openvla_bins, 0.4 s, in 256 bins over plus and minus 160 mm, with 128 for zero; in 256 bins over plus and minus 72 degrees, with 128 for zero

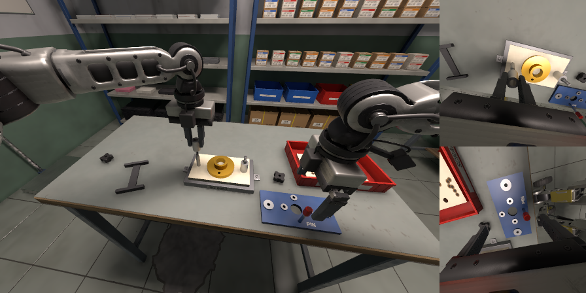R 210 102 343, 0 76 65, -14 64 -76, 110. L -70 -13 432, 0 76 65, 99 10 -11, 23. Base. Head 1 40. Camera 400, 0 -76 -64

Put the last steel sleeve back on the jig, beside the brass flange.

128 128 128 128 128 128 255 127 133 132 128 128 128 2 128 128 128 128 128
